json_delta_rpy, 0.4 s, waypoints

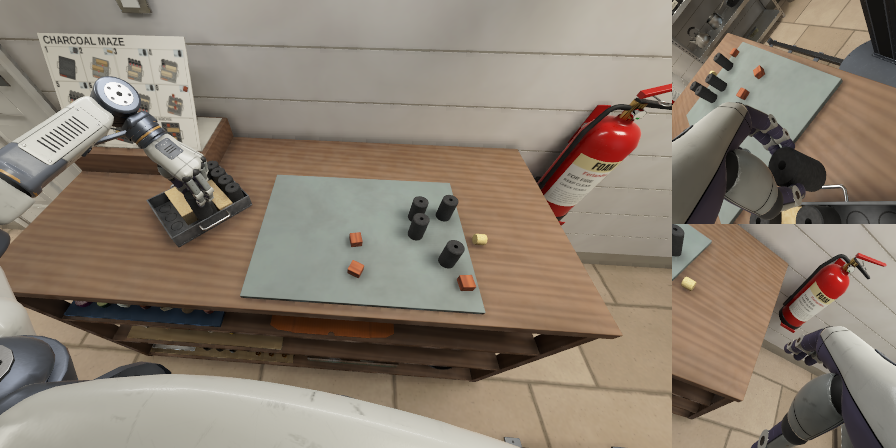R 360 -516 262, 0 0 -100, 100 0 0, 96, tips 15 -12 123, 21 106 124, 4 106 125, -13 107 122, -28 104 102. L 478 426 151, 0 -1 -100, 24 97 -1, 33, tips 15 -21 124, 24 -70 125, 6 -69 125, -11 -42 56, -22 -42 51. Base. Head 12 52. Camera 123 16 601, 60 13 -79, 21 -98 0

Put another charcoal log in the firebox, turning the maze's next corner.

{"right": {"position": {"x": 0.0, "y": -0.1, "z": 0.0}}, "left": {"position": {"x": 7.0, "y": 60.4, "z": 0.0}, "rotation": {"roll": 0.5, "pitch": 0.2, "yaw": -1.7}, "grip": 0.19, "thumb": {"thumb_x": 0.6, "thumb_y": -21.0, "thumb_z": -5.0}, "index": {"index_x": -1.5, "index_y": 11.5, "index_z": -2.8}, "middle": {"middle_x": -0.3, "middle_y": 10.2, "middle_z": -3.3}, "ring": {"ring_x": 0.0, "ring_y": -1.0, "ring_z": 0.0}, "little": {"little_x": 0.4, "little_y": 0.0, "little_z": -0.1}}, "base": {"forward": 0.0, "left": 0.1, "turn_left": 0.0}}
